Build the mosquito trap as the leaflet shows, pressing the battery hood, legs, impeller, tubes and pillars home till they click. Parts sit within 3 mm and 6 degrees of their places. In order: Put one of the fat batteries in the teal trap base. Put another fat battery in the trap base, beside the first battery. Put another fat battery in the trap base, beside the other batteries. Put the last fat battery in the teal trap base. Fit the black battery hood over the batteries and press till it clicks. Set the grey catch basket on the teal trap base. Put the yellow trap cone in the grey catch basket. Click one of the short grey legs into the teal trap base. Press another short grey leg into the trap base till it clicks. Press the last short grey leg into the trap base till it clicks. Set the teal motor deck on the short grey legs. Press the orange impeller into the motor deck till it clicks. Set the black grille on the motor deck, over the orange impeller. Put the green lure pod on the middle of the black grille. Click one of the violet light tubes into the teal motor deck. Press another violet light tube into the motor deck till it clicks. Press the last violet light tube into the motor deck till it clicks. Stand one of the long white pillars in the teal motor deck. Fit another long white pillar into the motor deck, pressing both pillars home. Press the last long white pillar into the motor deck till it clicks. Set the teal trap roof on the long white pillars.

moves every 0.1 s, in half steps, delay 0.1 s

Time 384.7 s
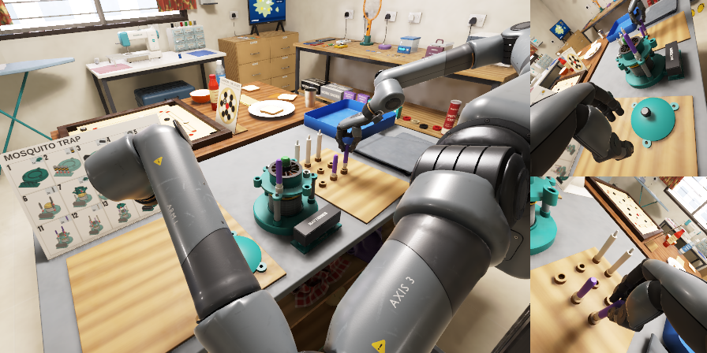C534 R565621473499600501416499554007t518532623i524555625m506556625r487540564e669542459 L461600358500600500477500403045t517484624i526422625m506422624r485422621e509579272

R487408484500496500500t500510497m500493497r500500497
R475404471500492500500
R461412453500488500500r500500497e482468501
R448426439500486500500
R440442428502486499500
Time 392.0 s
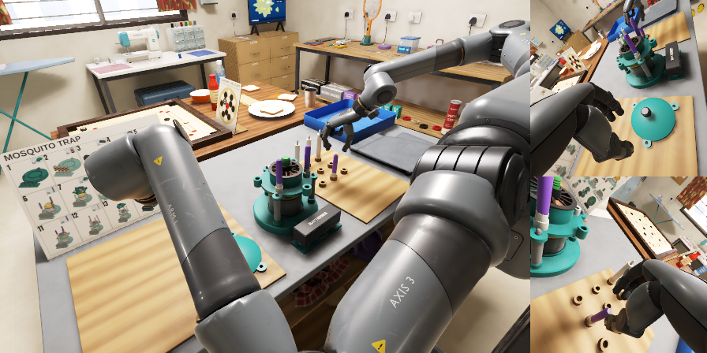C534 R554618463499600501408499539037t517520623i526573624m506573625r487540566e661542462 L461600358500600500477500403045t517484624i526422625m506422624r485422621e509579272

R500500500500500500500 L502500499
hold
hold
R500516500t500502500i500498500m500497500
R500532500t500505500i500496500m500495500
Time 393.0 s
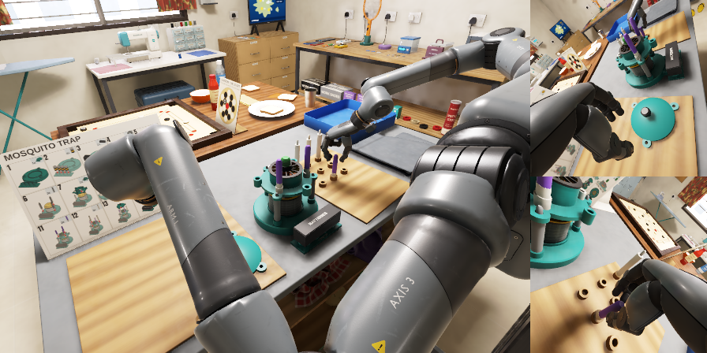C534 R554626463499600500408499539025t517526623i525567625m506566625r487540566e659545463 L461600358500600500477500403045t517484624i526422625m506422624r485422621e509579272

Rt500504500i500496500m500495500
Ri500496500m500495500
Rt500504500i500495500m500495500
Rt500504500i500495500m500495500
R500496500t500502500i500495500m500497500
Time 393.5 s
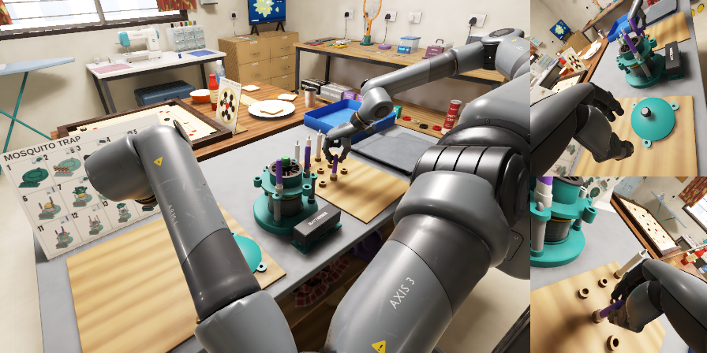C534 R554627463499600500408499539012t517530623i525560625m506558625r487540566e659546463 L461600358500600500477500403045t517484624i526422625m506422624r485422621e509579272

R500480500t500499500i500495500m500500499
R500462500i500495500
R500440500i500495500e508468493
R496426497t500506499i500499499m500497499
R480414488500498500500t501512497i500498498m500495498r500501498
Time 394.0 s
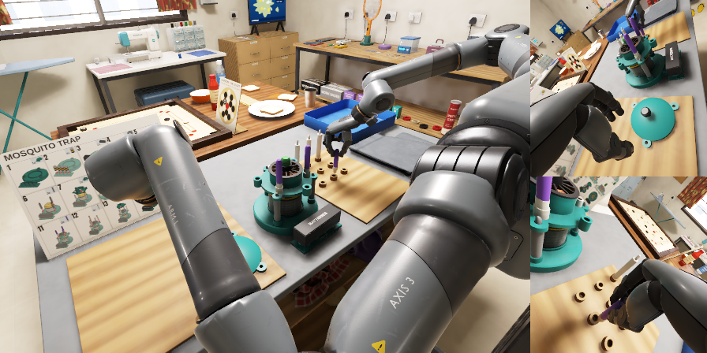C534 R554619463499600501408499539011t517529624i524555625m506558624r487540566e660542462 L461600358500600500477500403045t517484624i526422625m506422624r485422621e509579272

R461410478500494500500t501510498i500499499m500496499r500500497
R441416468502494499500t501509498i500497499m500495499
R429428462502494499500t501510498i500496499m500494498r500500497
R420438455500494500500t501510497i500495498m500493497r500500497
R415448453501494502500
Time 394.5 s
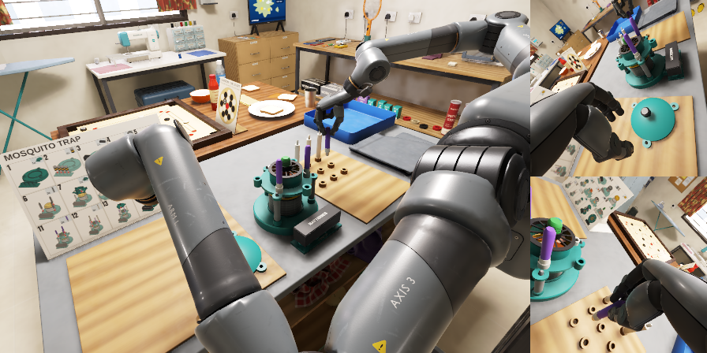C534 R542597457500600501406499535008t517532624i524555625m506557625r487540563e652535462 L461600358500600500477500403045t517484624i526422625m506422624r485422621e509579272

R411456451503494501500r500500497e409482496
R410464449503492501500e405482489
R407472448503492501500
R407480446501494502500t501512497m500493497r500501498
R409494447502492504500t501513496i500494498m500492496
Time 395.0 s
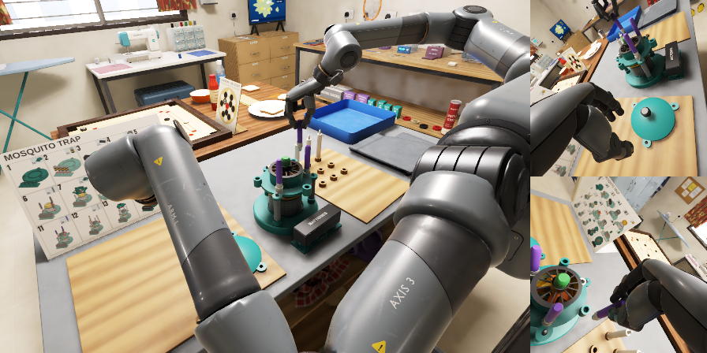C534 R518586443500600503404499529007t517532623i524555624m506557625r487540559e627531460 L461600358500600500477500403045t517484624i526422625m506422624r485422621e509579272

R414510452502492504500t501515496
R440528467501494502500m500491496r500501499
R471540484501496502500
R492530498t501514495r500501499
Rt501509497i500496498m500493497r500501499
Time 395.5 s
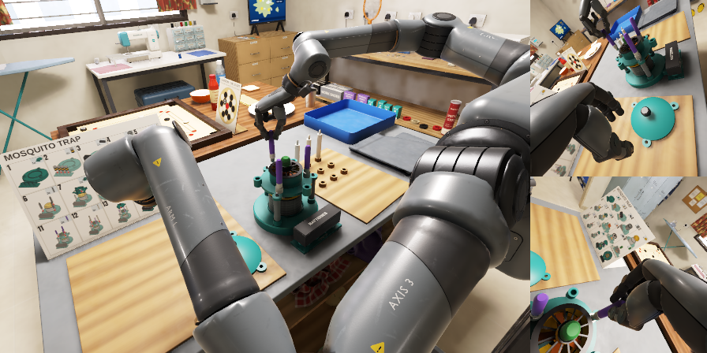C534 R499590432499600504403498523007t517533624i524555624m506557625r487542557e608534454 L461601357500600500477500403045t517484624i526422625m506422624r485422621e509579272

L501498502
hold
R499502498i500496499m500494497 L499500498
R500504500503500501500
R502504499506500503500
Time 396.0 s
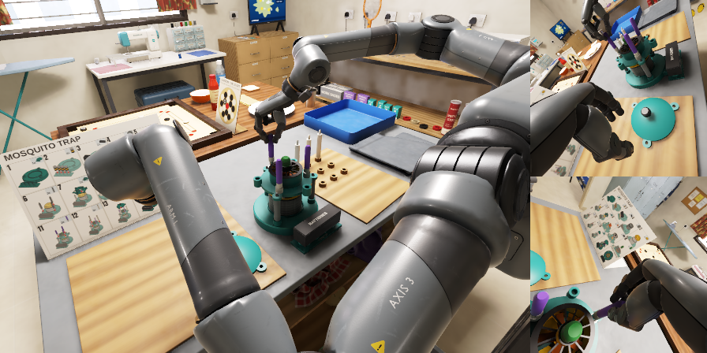C534 R499591432498600504403497523007t517532623i524555624m506556625r486543556e608535454 L461600358500600500477500403045t517484624i526422625m506422624r485422621e509579272

R502504499506500503500
R501506497506500503500
R501512497
R500518500
R500522500
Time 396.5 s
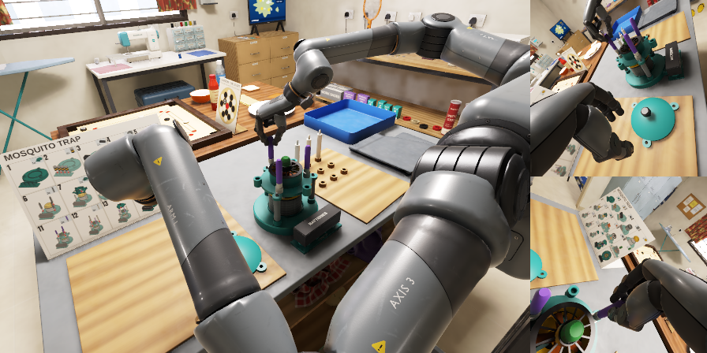C534 R499594432495600509403494523007t517532623i524555624m506556624r486543556e608535454 L461600358500600500477500403045t517484624i526422625m506422624r485422621e509579272

R500520500
R502512499
Rt500511497m500493497
Rt500512496i500495498m500492496
Rt500514496
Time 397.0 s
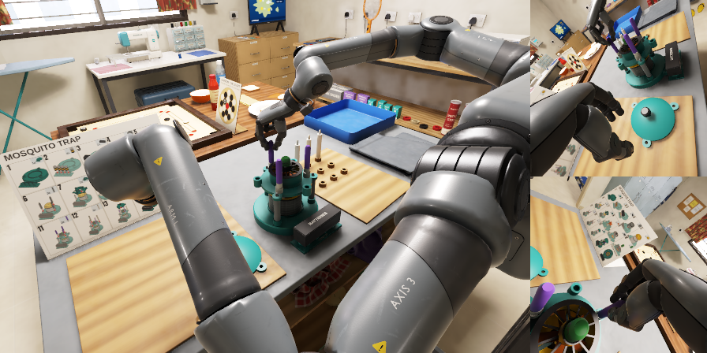C534 R499596432495600509403493523007t517532623i524555624m506556624r486543556e608536454 L461600357500600500477500403045t517484624i526422625m506422624r485422621e509579272

R501506502t501518494i499493497m500490495r500500501
R501514502t503528488i499488495m500485492
R500522500t504532486i499486494m500483491
R500530500t504532486i499486494
R501536502501500497500m500482490
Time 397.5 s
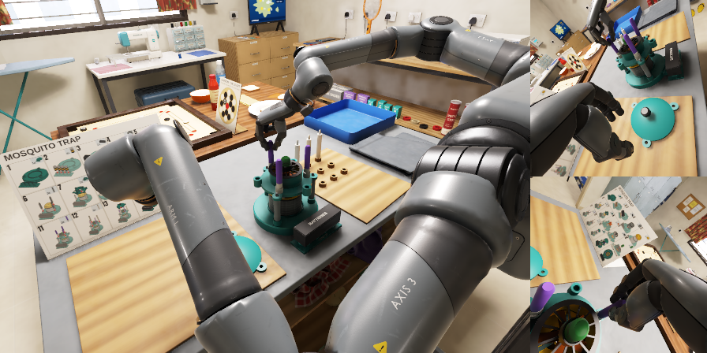C534 R499597432495599509403493523005t517534623i524554624m506556624r486543557e607536454 L461600357500600500477500403045t517484624i526422625m506422624r485422621e509579272

R501538502t505532485i499485493m500484491r500500499
R501540502
hold
hold
R499524503
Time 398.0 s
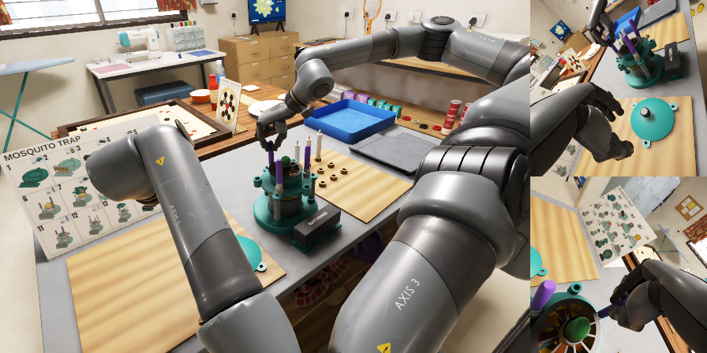C534 R499597432494599510403492523004t516534622i524553624m506557624r486543556e607536454 L462600357500600500477500403045t517484624i526422625m506422624r485422621e509579272

R499510503
R499502503
R500494500
R500492500
hold
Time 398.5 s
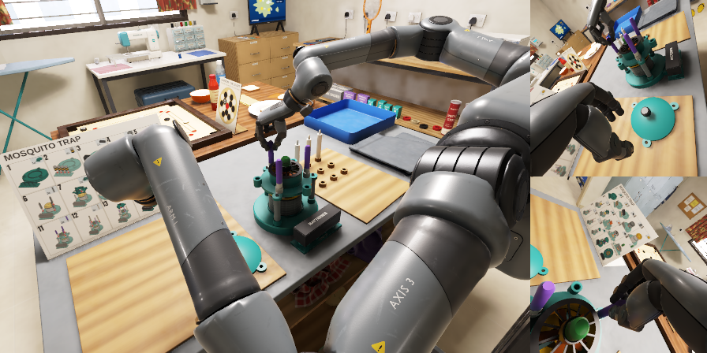C534 R499596432496600509403494523005t517534622i524554624m506557624r486543556e607536454 L461600358500600500477500403045t517484624i526422625m506422624r485422621e509579272

R501496502 L501500502
hold
Rt503524490i499489495m500487494
R501500502t501509498i500496499m500496499
R501502502t500499500i500501500m500501500
Rt500499500i500501500
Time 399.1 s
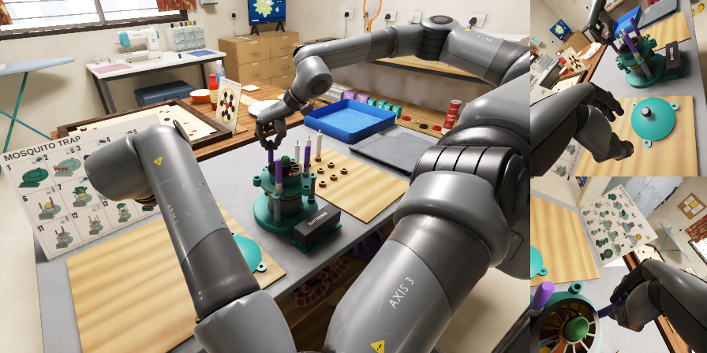C534 R499596432496599509403494523006t517534623i524554624m506557624r486543556e608535454 L461600358500600500477500403045t517484624i526422625m506422624r485422621e509579272

R500502500t500499499i500501499m500502499
Rt500498499i500502499m500502499
R502498499t500495500i501507500m500506500r500499502
R502494499t500489500i502516500m500513500r500499505
R499490498t500489501i502517501m500513501r500499505 L501500497
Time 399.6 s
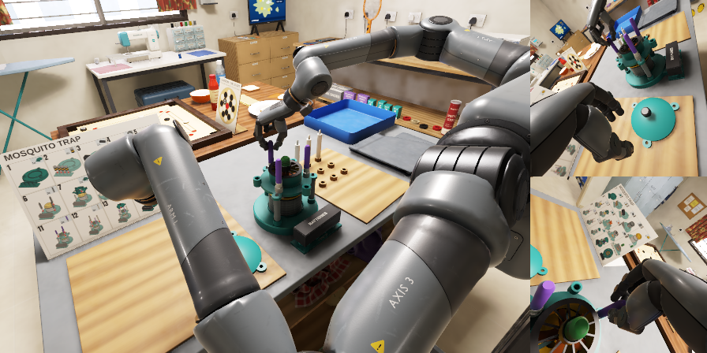C534 R499596433496600509403494523017t517529622i525560624m506563624r487542557e608535454 L461600358500600500477500403045t517484624i526422625m506422624r485422621e509579272

R499470498t500493501i501511501r500499505
R501452502r500499505
R509456516497506499500r500499505
R519472535497512499500
R532492562496516497500
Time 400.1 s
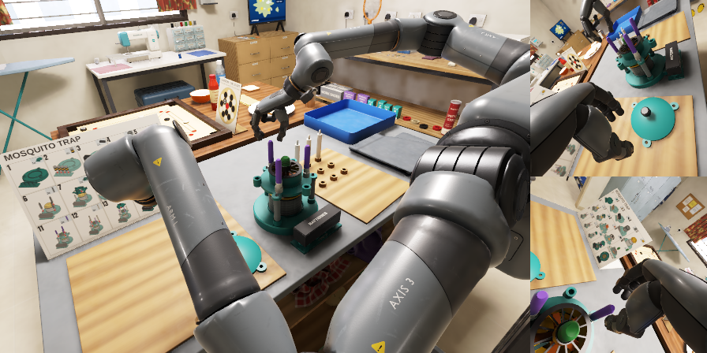C534 R500588434496600509403494524038t517520624i526574625m506574625r487541565e609533454 L461601357500600500477500403045t517484624i526422625m506422624r485422621e509579272

R543510586495518498500
R549524596495518498500
R550532598495518498500
R548538595496518500500
R546544591496518500500e543518515
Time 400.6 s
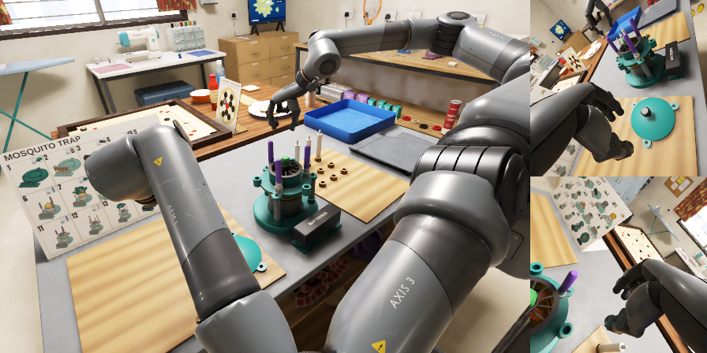C534 R511591455499600504408497540038t517520624i526574625m506574625r487541566e621535460 L461600358500600500477500403045t517484624i526422625m506422624r485422621e509579272

R545554585496518500500e536518512
R540562576497516499500
R525562550497512499500
R512554525497508499500
R504532507
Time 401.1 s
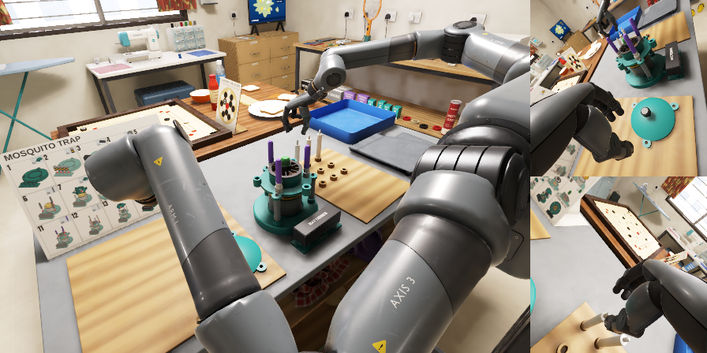C534 R522606476499600501415499553038t517520624i526574625m506574625r487541566e630541463 L461600358500600500477500403045t517484624i526422625m506422624r485422621e509579272

R502512499
hold
hold
R501522502t500503500i500496500m500497500
R499544503502502499500t500505500i499494500m500495500
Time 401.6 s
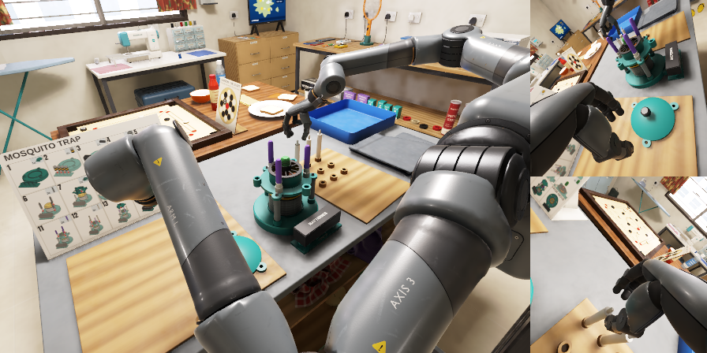C534 R522610477499600500416499554038t517520624i526574625m506574625r487541566e630543463 L461600357500600500477500403045t517484624i526422625m506422624r485422621e509579272

R499550503t500505500i499494500m500495500
R499542498t500505500i499494500m500495500
R502530499t500504500i499494500m500495500
R502516499t500504500i499494500m500495500
Rt500504500i499493500m500495500
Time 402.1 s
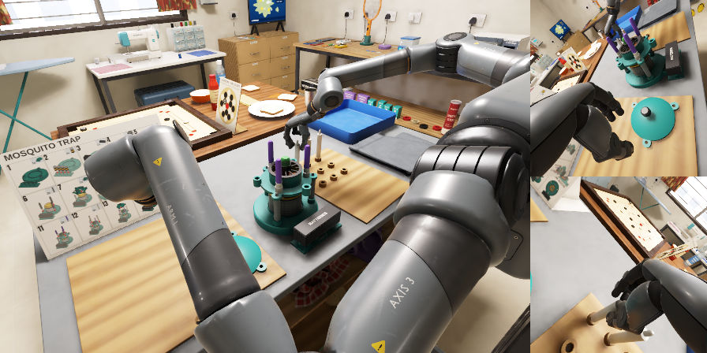C534 R522621477500600501417499555024t517526624i525565625m506567625r487541566e628547463 L461601358500600500477500403045t517484624i526422625m506422624r485422621e509579272

R500502500t500504500i499493500m500495500
Rt500505500i499493500m500495500
Rt500505500i499493499m500495500
Rt500500499i500498499m500494500
R500498500t500502500i500497499m500499500
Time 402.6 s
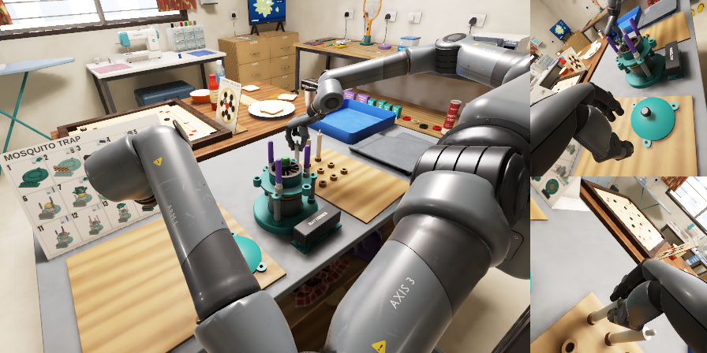C534 R522622477500600501417499555012t516530624i524557626m506559625r487541566e628548463 L461600357500600500477500403045t517484624i526422625m506422624r485422621e509579272

R500484500t501509497i500494498m500498498
R497464499t502515496i499492497m500497497r500500497
R488450495500496500500t502515496m500495497
R475442488500494500500t501513497r500500497
R454438479503492501500r500500497
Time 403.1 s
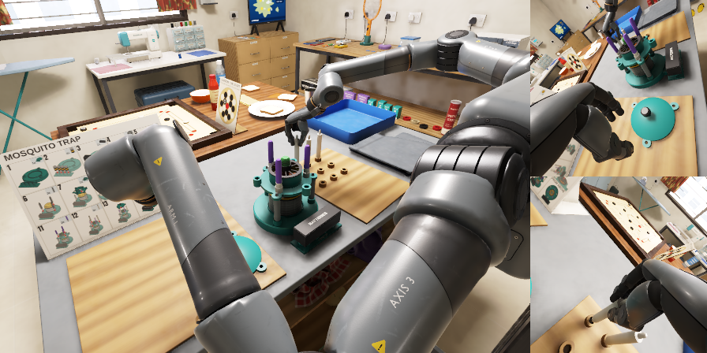C534 R521615477500600501416499554010t517531624i524556625m506558624r487541564e628545463 L461600358500600500477500403045t517484624i526422625m506422624r485422621e509579272

R435440470503490501500i499492497r500500497
R424446457502488499500r500500497
R425450450502488499500 L500500500
R429454441503490501500t502513496i499492498r500501497
R435454436503490501500
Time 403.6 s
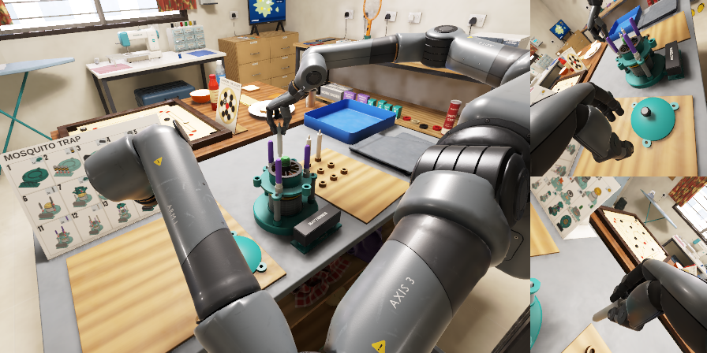C534 R504600468500600502411499546009t516531624i524556625m506558624r487541560e614541459 L461601358500600500477500403045t517484624i526422625m506422624r485422621e509579272

R443458426503488501500
R451462420501488502500r500501498
R462466411501488502500
R473468405504488503500
R485472403503488501500
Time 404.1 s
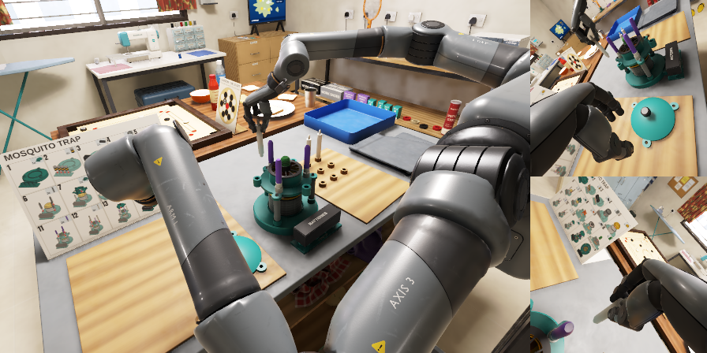C534 R490589447499600504407498536009t517532624i524556626m506558624r486542557e601537450 L461601358500600500477500403045t517484624i526422625m506422624r485422621e509579272

R494476403501488502500
R502482405501488502500
R508492416502490499500
R508506441502492499500
R507516467500494500500
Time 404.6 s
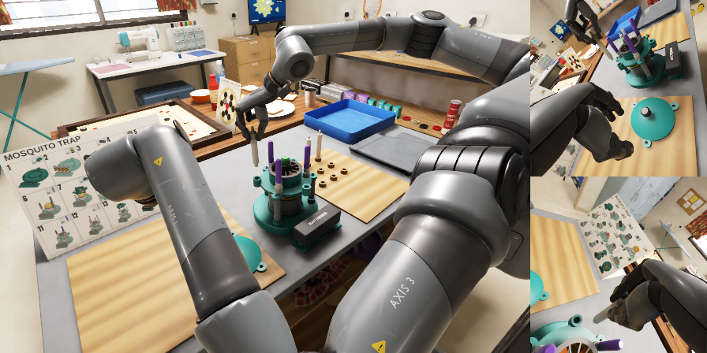C534 R488584421498600506403496526009t517532624i524556626m506558624r486542556e596531445 L461600358500600500477500403045t517484624i526422625m506422624r485422621e509579272

R504514486
hold
R502500499500498500500
hold
hold
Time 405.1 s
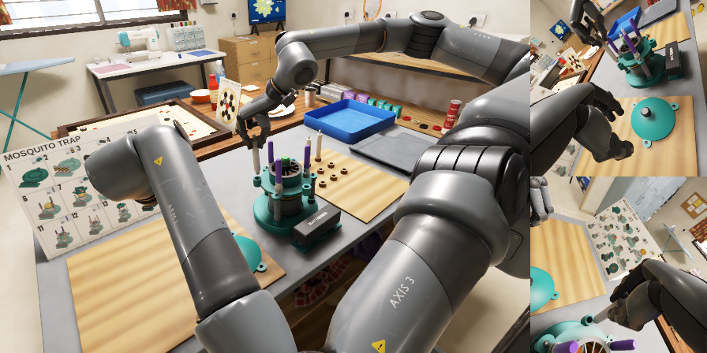C534 R489587417498600506403496523009t517532624i524556626m506558624r486542556e596532445 L461600358500600500477500403045t517484624i526422625m506422624r485422621e509579272

R501500502496500500500
R499502503492500502500
R500502504492500502500
R502502504492500502500
R501502502491500500500
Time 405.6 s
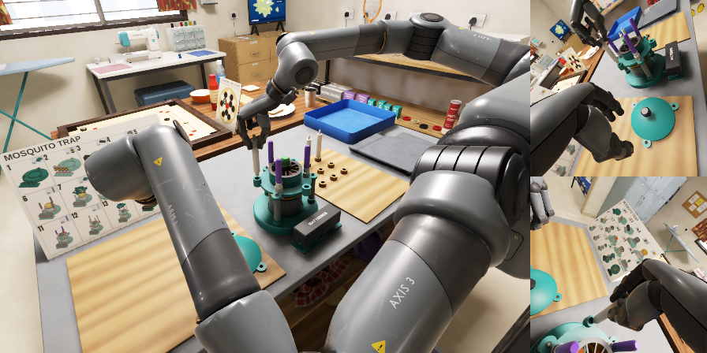C534 R489587417497600502403496523009t517532624i524556626m506558624r486542556e597533446 L461600358500600500477500403045t517484624i526422625m506422624r485422621e509579272

R501502502491500500500
R500510500494500501500
R500518500
R500522500
R502520499
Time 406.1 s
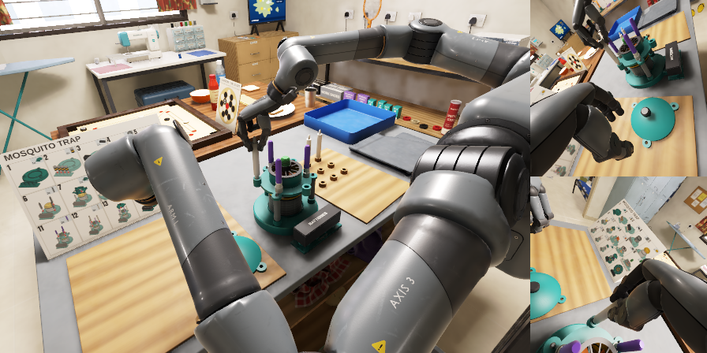C534 R489589417496600496403497523009t517532624i524556626m506558624r486542556e598536448 L461600358500600500477500403045t517484624i526422625m506422624r485422621e509579272

R502514499
hold
Rt501514496i499491496m500495498
Rt502515496i499490496m500494498
Rt501512496i499492497m500495498
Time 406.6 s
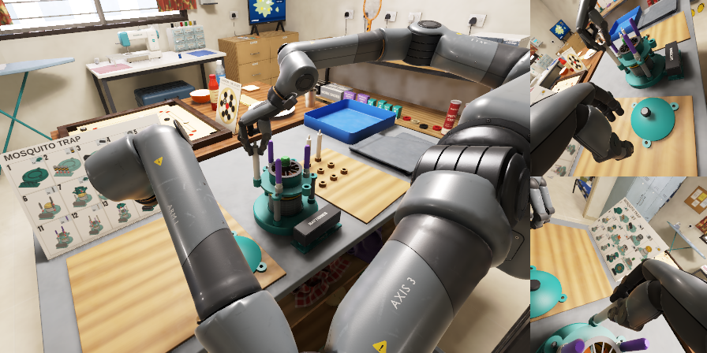C534 R489591417496600496403497523009t517532624i524556625m506558624r486542556e597537448 L461600358500600500477500403045t517484624i526422625m506422624r485422621e509579272

R500500500t501504499i500498499m500498499
Rt500499500i500501500m500501500
Rt500499500i500502500m500502500
R501500502t500498500i500502500m500502500
Rt500498500i500502500m500503500
R500498500t500495500i501507500m500506500r500499502
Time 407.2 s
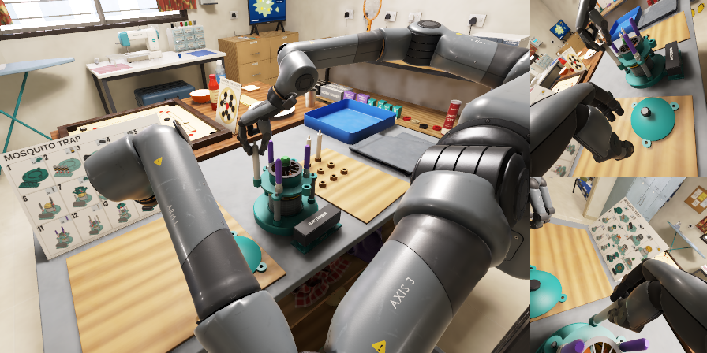C534 R489592417496600496403497523013t516530624i524558625m506560624r486542556e597537448 L461600358500600500477500403045t517484624i526422625m506422624r485422621e509579272

R500496500t500490500i501514500m500511500r500499505
R500490500t500490500i501515499m500511500r500500506
R500470500t500494500i501510499m500508500r500499506
R500448500r500499505
R501440502500502500500i500501500r500499504
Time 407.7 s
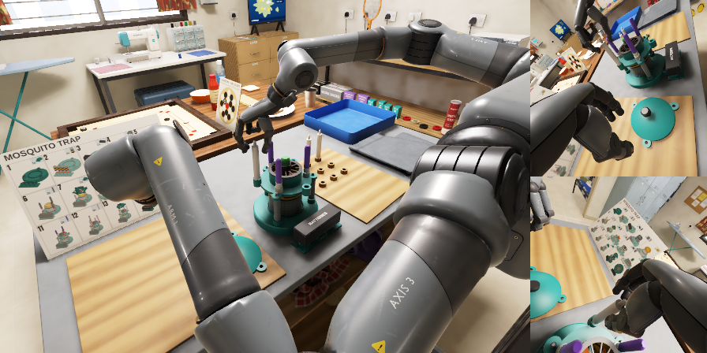C534 R489589417496600496403497523037t516519624i526573625m506573624r487541562e598536448 L461600358500600500477500403045t517484624i526422625m506422624r485422621e509579272

R503442505
R516464525500506500500t501501500
R531486547502510499500
R545504569501512497500
R553512583501512497500e557494533
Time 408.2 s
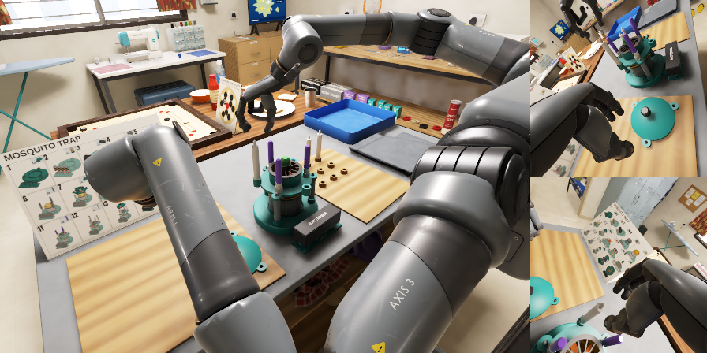C534 R493577422496600497404497527039t517519624i526574624m506574624r487540566e602531449 L461601357500600500477500403045t517484624i526422625m506422624r485422621e509579272

R555518588502510499500e562500534
R556522585502510499500
R556526585501510497500
R555528586501510497500
R555530586501510497500
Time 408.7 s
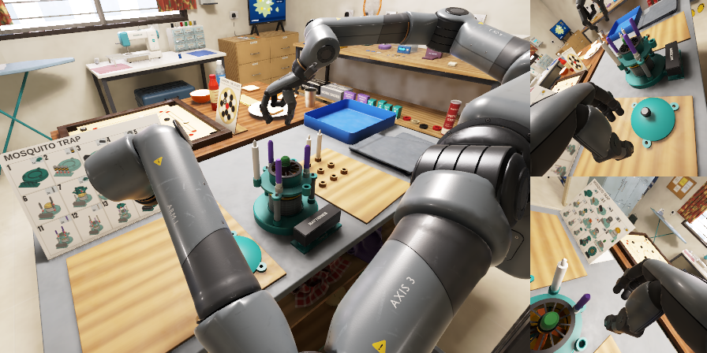C534 R507582446497600498407498537038t517520624i526574624m506574624r487540566e618532458 L461600358500600500477500403045t517484624i526422625m506422624r485422621e509579272

R554532585502510499500
R554536582502510499500
R553538580501512497500
R552542581501512497500
R549546580502510499500
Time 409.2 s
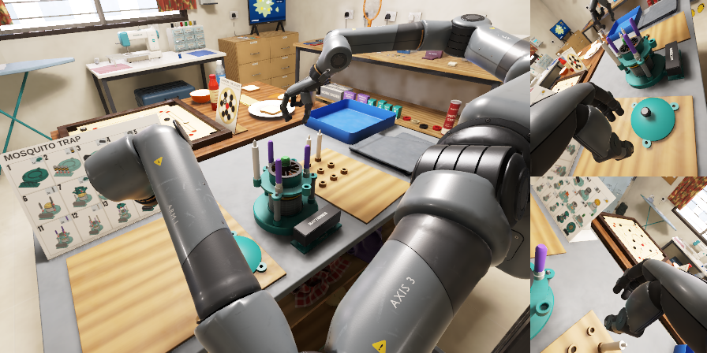C534 R522591468498600500411498546038t517520624i526574625m506574624r487540566e633537463 L461600358500600500477500403045t517484624i526422625m506422624r485422621e509579272

R547556572502510499500
R541562562502510499500
R527558540499508498500
R512548518500506500500
R503530505
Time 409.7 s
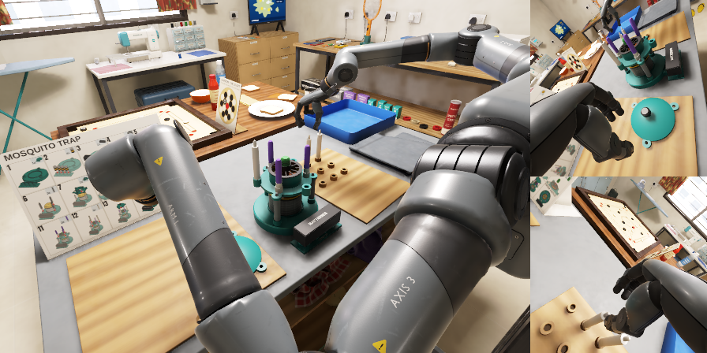C534 R533606486499600500416499554038t517520624i526574625m506574624r487540566e641543464 L461600358500600500477500403045t517484624i526422625m506422624r485422621e509579272

hold
hold
hold
R499522498499500498500t500505500i500496500m500495500 L507478512t500501500i500499500m500498500r500499500
R499546498 L513456527
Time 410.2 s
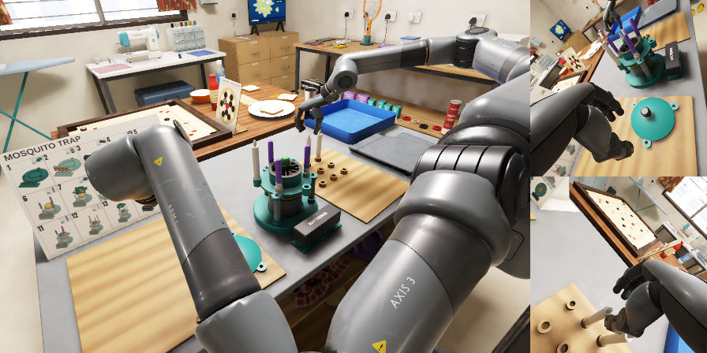C534 R533612487499600500416499555036t517521624i526574625m506573624r487540566e641545464 L461599358500600500477500403046t517484624i526422625m506422624r485422621e509578273

R500552500t500505500i500496500m500495500e491514500 L524446551m500499500
R501544502t500505500i500496500m500495500 L534446570r500499500
R503530501i500496500m500495500 L541450583500502500500e463454527
R503516501t500504500i500496500m500495500 L544458588e461448533
R500506500t500504500i500496500m500495500 L544464588e462448539
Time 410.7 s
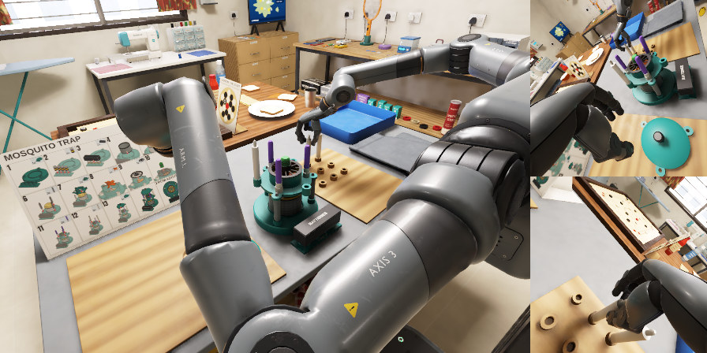C534 R533622487500600500416500555023t517527624i525567625m506565624r487540566e639548465 L469587375500600499477499403047t516485624i526421625m506421624r485421621e501570278

Rt500505500i500496500m500495500 L545468589e464448543
Rt500505500i500495500m500495500 L544472592e466450546
Rt500505500i500495500m500495500 L544474592
Rt499500500i500495500m500500499 L545478594
R500498500i500495500m500501499 L547484593
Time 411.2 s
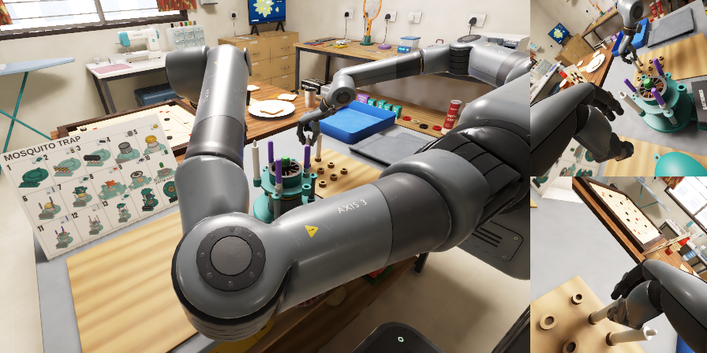C534 R533622487500600500416500555012t517532624i525561625m506560625r487540566e639549465 L481579399500600499477499403047t516485624i526421625m506421624r485421621e491556291

R500482500i500495500 L544490588
R499464498 L538498577
R498448492500498500500t501509498i500498499m500497499 L529512553503502501500
R495438482500496500500t502513496i500498498m500496498r500500497 L517522527
R486428462500494500500t502511497m500496499 L507518508
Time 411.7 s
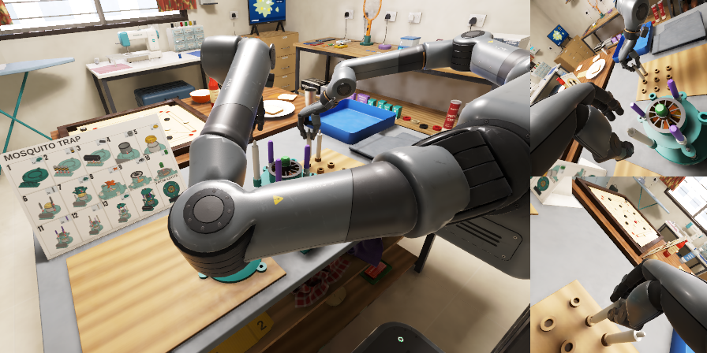C534 R533612485499600500416499554010t517533624i524557624m506561624r487540566e640545464 L491579418500600500476499403047t516485624i526421625m506421624r485421621e485561311

R478426444500494500500t501510497i500496498m500495498r500500497
R473430430501494502500t501510497i500495498m500494498r500500497 L499500498
R472438424501492502500t500510497r500500497
R470444421500492500500r500500497e473466492
R468448417500492500500r500500497
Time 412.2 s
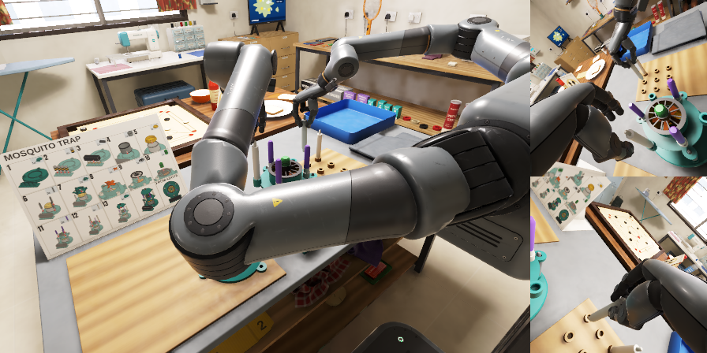C534 R527595469498600501413498549009t517534623i524557624m506561624r487541561e638538463 L491580418500600500476500403047t516485624i526421625m506421624r485421621e485562311

R466454414501492502500 L500500500
R466460414501492502500i500496499r500501498
R469468419500492500500r500501498
R473480426500492500500
R480498447501494502500
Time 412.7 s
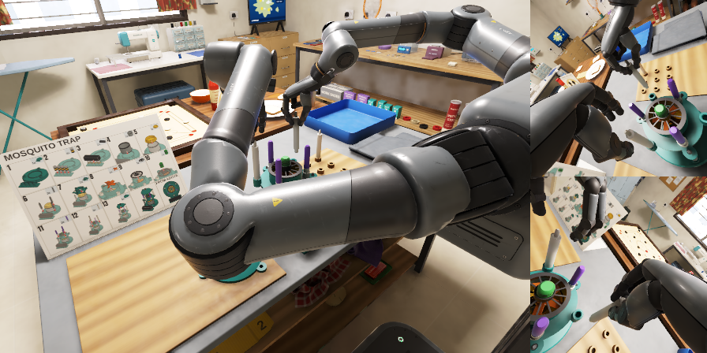C534 R518585446498600502409497542009t517534623i524557624m506561624r487541557e628531461 L491580418500600500476500403047t516485624i526421625m506421624r485421621e485562311

R489512472501496502500m500493497r500501499
R496512489
R501506497498498501500
hold
hold
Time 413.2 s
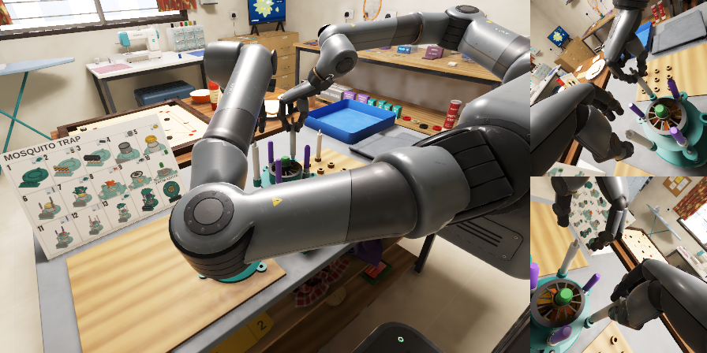C534 R516587441497600502408496539009t517534623i524557624m506561624r486542556e624531459 L491580418500600500476500403047t516485624i526421625m506421624r485421621e485562311

R501500497503500501500 L499522498t500497500i500503500m500503500r500503500
R503502496507500501500 L499544498t500495500i499506500m500505500r500505500
R502504495510500501500 L502548499t500495500
R502504495508500502500 L502542499t500495500i499506500m500505500r500505500
R504512498 L502530499t500496500i499506500m500505500r500505500
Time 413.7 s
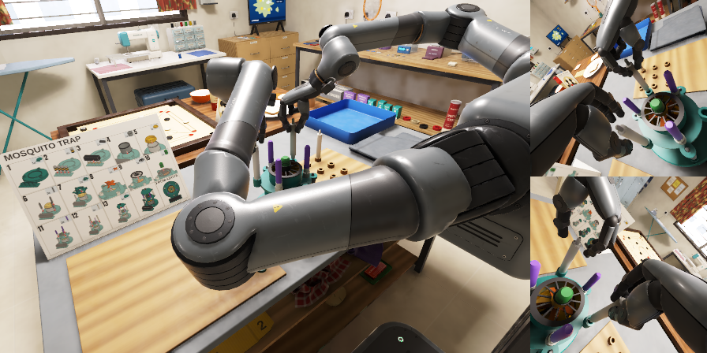C534 R516587440496600507408493539009t517534623i524557624m506561624r486542556e624530459 L491588418500600500476500403038t517481624i526427625m506426624r485425621e485564309

R503520501 L502516499t500496500i499507500m500505500r500505500
R503524501 L501506502t500496500i499507500m500505500r500505500
R500522500 Lt500495500i499507499m500505500r500505500
R499512498 Lt500495500i499507499m500505500r500505500
Lt500495500i499506500m500505500r500505500
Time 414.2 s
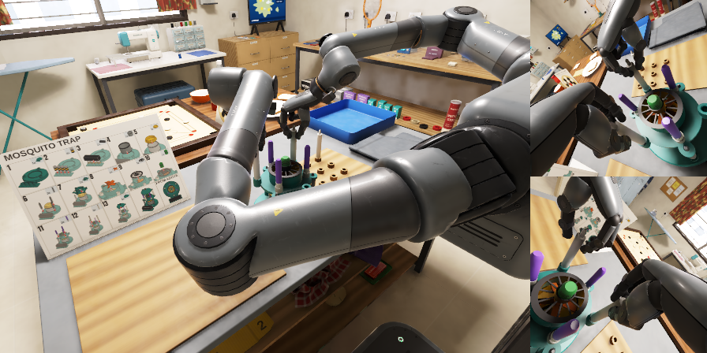C534 R516592440495600507408493539009t517534623i524557624m506561624r486542556e624531460 L491592418500600500476500403022t517474624i525437625m506433624r486433621e486566308

Rt501511497i500495499m500493497 Lt500495500m500505500r500505500
Rt501513496i500494498m500492496 L500500500t500495500i500505500m500505500r500505500
Rt501514496m500491497 Lt500495500i499506500m500505500r500505500
Lt500499500i500501500m500505500r500505500
R501504502t502518494i499493498m500490496 L500502500t501494498i500504498m500501499r501507500
